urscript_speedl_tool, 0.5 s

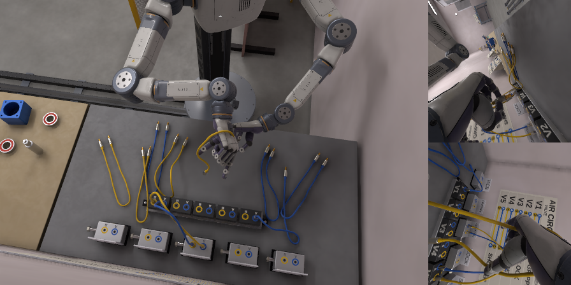R -14 924 317, -57 54 -61, 71 -5 -71, 66, tips 15 -8 124, 15 101 125, 7 43 74, -10 40 66, -21 39 60. L 51 1061 409, -46 33 -82, 87 1 -49, 1, tips 14 -35 106, 18 -56 109, 6 -45 63, -10 -43 56, -22 -42 51. Base. Camera 1184, -1 92 38, 100 1 0

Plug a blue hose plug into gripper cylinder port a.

speedl(in_tool([0.006, 0.000, 0.004, -0.01, -0.07, -0.02]), a=5) # right
rq_move(81) # right
set_thumb([0.000, 0.000, 0.000]) # right
set_index([0.000, 0.000, 0.000]) # right
set_middle([0.000, 0.000, 0.000]) # right
set_ring([0.000, 0.000, 0.000]) # right
set_little([0.000, 0.000, 0.000]) # right
speedl(in_tool([-0.017, 0.002, 0.000, 0.00, -0.01, 0.00]), a=5) # left
rq_move(254) # left
set_thumb([0.000, 0.000, 0.000]) # left
set_index([0.000, 0.000, 0.000]) # left
set_middle([0.000, 0.000, 0.000]) # left
set_ring([0.000, 0.000, 0.000]) # left
set_little([0.000, 0.000, 0.000]) # left
set_base([0.000, 0.000, 0.000])
